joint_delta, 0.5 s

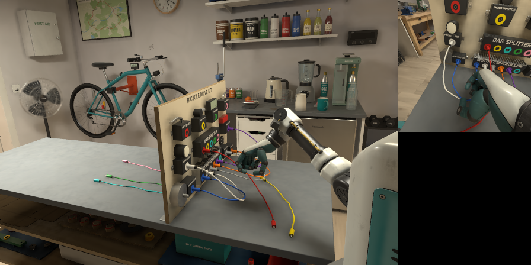R joints 44 30 76 64 -94 -7, 575 -310 129, -19 45 -87, 93 36 -2, 12, tips 17 28 106, 18 66 108, 6 43 74, -10 40 66, -22 39 60. Torso joints 359. Base. Camera -46 340 560, 78 -56 -29, -60 -80 -5

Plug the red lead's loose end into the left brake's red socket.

R419558498623456320501t500500500i499501499m500500499r500500500l500500500 B500500500
